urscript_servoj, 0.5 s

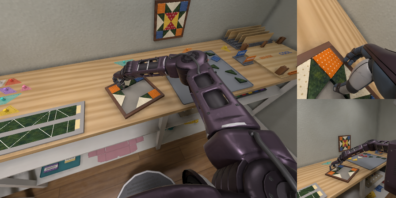R joints 88 20 -114 70 68 -26 40, 646 -7 28, 11 7 -99, 85 51 14, 52, tips 12 7 105, 20 71 105, 5 72 105, -8 34 55, -18 33 50. Torso joints 622. Base. Head -17 52. Camera 124 -24 517, 59 -18 -78, -29 -96 0
servoj([1.5412, 0.3433, -1.9895, 1.2175, 1.1810, -0.4568, 0.7018])
rq_move(90)
set_thumb([0.012, 0.007, 0.105])
set_index([0.020, 0.071, 0.105])
set_middle([0.005, 0.072, 0.105])
set_ring([-0.008, 0.034, 0.055])
set_little([-0.018, 0.033, 0.050])
set_torso([0.622])
set_base([0.000, 0.000, 0.0000])
set_head([-0.2991, 0.8999])

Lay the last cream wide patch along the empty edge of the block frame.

servoj([1.6283, 0.3958, -1.9490, 1.2193, 1.5542, -0.6249, 0.3081])
rq_move(71)
set_thumb([0.012, 0.004, 0.105])
set_index([0.020, 0.074, 0.105])
set_middle([0.005, 0.075, 0.105])
set_little([-0.018, 0.033, 0.049])
